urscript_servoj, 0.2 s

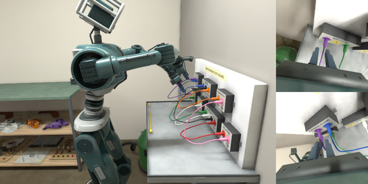R joints 99 -8 -97 72 -111 56 -78, 537 209 250, 52 41 -75, -6 -86 -51, 21. L joints 100 64 -118 103 -112 44 -125, 542 324 120, 52 -8 -85, 5 -99 12, 21. Torso joints 469. Base. Camera 263 -964 507, -4 96 -29, 100 3 -4
servoj([1.7208, -0.1375, -1.6893, 1.2570, -1.9424, 0.9691, -1.3545]) # right
rq_move(206) # right
servoj([1.7388, 1.1206, -2.0647, 1.8057, -1.9574, 0.7653, -2.1798]) # left
rq_move(205) # left
set_torso([0.469])
set_base([0.000, 0.000, 0.0000])

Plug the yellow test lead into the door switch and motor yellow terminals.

servoj([1.7969, -0.1107, -1.6839, 1.4463, -1.9489, 1.1430, -1.1058]) # right
servoj([1.7856, 1.2268, -2.1019, 1.9458, -2.0737, 0.8549, -1.9959]) # left
set_base([0.000, 0.000, -0.0002])
